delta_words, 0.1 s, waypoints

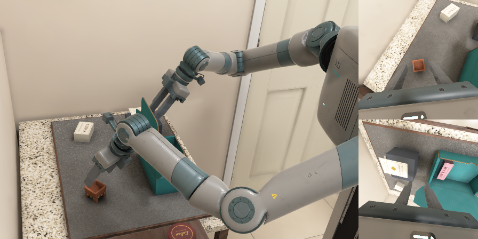R -34 746 1235, -52 85 -7, 32 13 -94, 42. L -177 794 945, -42 86 30, 59 0 81, 74. Base. Camera 901, 4 52 85, 100 -8 0

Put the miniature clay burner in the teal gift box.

R left 20 down 4 away 22 tipnear 1 L left 9 down 44 away 6 tipaway 0 B500500500
